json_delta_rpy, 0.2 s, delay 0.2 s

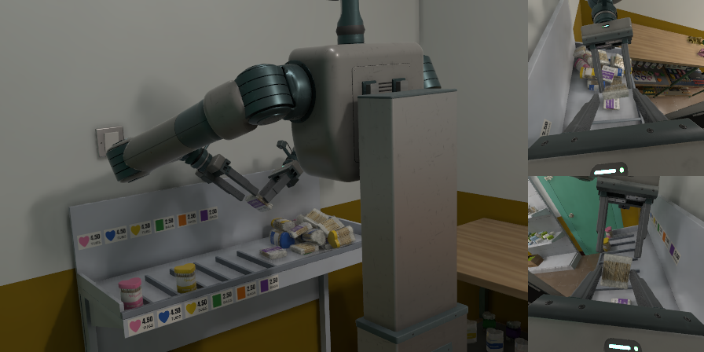R 589 -96 185, -17 87 -47, 94 0 -35, 65. L 599 -50 214, -24 -71 -66, -94 1 33, 78. Base. Camera -991 999 630, 80 -56 -19, -58 -81 -5

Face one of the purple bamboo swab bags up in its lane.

{"right": {"grip": 0.49}, "left": {"position": {"x": -0.6, "y": -1.1, "z": 0.0}, "rotation": {"roll": 0.1, "pitch": 0.1, "yaw": -0.1}, "grip": 0.50}}
